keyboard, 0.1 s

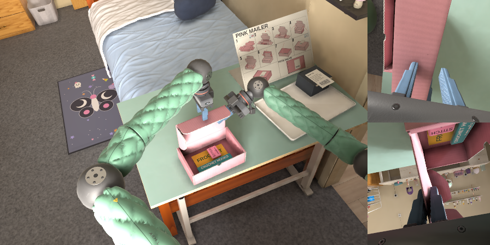R 46 975 852, -81 42 -40, 45 1 -89, 8. L -18 888 814, 0 100 0, -38 0 92, 37. Base. Camera 1129, -8 75 65, 99 10 0

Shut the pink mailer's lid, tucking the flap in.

R> s1 z28 L> f5
